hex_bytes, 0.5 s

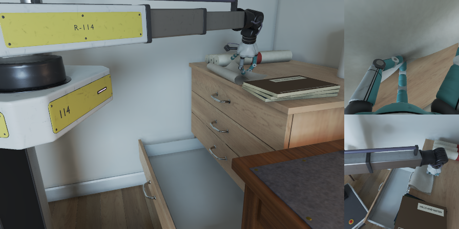R 333 245 1209, 2 94 33, 66 -26 70, 69, tips 0 -5 146, 97 56 127, -6 7 147. Camera 1100, -1 35 94, 100 2 0

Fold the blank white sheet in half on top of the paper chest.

7F683F8197AC7AC7F78088007DC7FD80080080080F7EC7F2
